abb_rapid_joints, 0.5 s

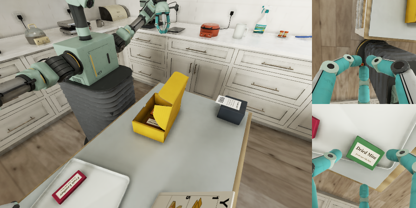R joints 131 82 -124 63 -131 123 -145, 358 -697 95, -1 0 -100, -12 -99 0, 83, tips 0 -50 147, 43 25 146, -43 25 146. L joints 149 65 -101 108 -102 135 -59, 343 327 334, 18 -18 -97, 47 -85 25, 10, tips 0 13 146, 11 -7 146, -11 -7 146. Torso joints 227. Base. Camera 726 -570 555, -34 69 -64, 90 44 -1
T_ROB_R: MoveAbsJ [131.4,81.7,-124.3,63.4,-130.7,122.6,-145.5], vmax, fine, tool0;
T_ROB_R: g_MoveTo 82.9;
T_ROB_R: Set_thumb [0.0,-49.6,146.9];
T_ROB_R: Set_index [42.8,24.7,146.4];
T_ROB_R: Set_middle [-42.6,24.9,146.4];
T_ROB_L: MoveAbsJ [148.5,65.4,-100.9,108.2,-102.5,134.9,-59.4], vmax, fine, tool0;
T_ROB_L: g_MoveTo 9.9;
T_ROB_L: Set_thumb [0.0,13.0,146.4];
T_ROB_L: Set_index [10.7,-6.7,146.4];
T_ROB_L: Set_middle [-11.4,-6.7,146.2];
Set_torso [227.0];
Set_base [0.0,0.0,0.0];

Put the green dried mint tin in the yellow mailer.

T_ROB_R: MoveAbsJ [119.1,78.1,-124.9,61.0,-123.9,115.3,-140.7], vmax, fine, tool0;
T_ROB_R: g_MoveTo 83.4;
T_ROB_R: Set_thumb [0.0,-50.4,147.0];
T_ROB_R: Set_index [42.8,25.3,146.4];
T_ROB_R: Set_middle [-42.9,25.1,146.4];
T_ROB_L: MoveAbsJ [148.6,65.4,-100.9,108.3,-102.5,135.0,-59.4], vmax, fine, tool0;
T_ROB_L: Set_thumb [0.0,12.4,146.1];
T_ROB_L: Set_index [11.2,-6.5,146.0];
T_ROB_L: Set_middle [-10.9,-6.5,146.0];
Set_base [0.1,0.0,0.0];
